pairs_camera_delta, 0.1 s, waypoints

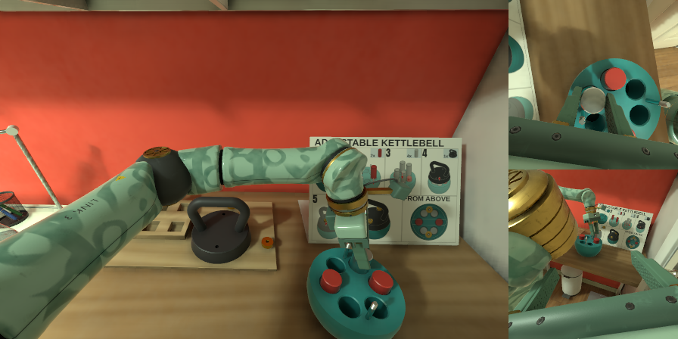R 322 300 -74, -23 -33 91, 89 -45 6, 110. L 222 172 438, 38 86 34, -39 48 -79, 35. Base. Head 22 31. Camera 501, 0 -85 -52

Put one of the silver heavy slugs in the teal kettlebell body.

R: position x=-1 y=+0 z=-1 rotation rx=+0.1 ry=+0.0 rz=+0.0 | L: position x=-1 y=+16 z=+9 rotation rx=-0.1 ry=+0.0 rz=+0.0 grip=-8 | base forward=+0 left=+0 turn_left=+0.0 | head pan=-0.6 tilt=+0.2
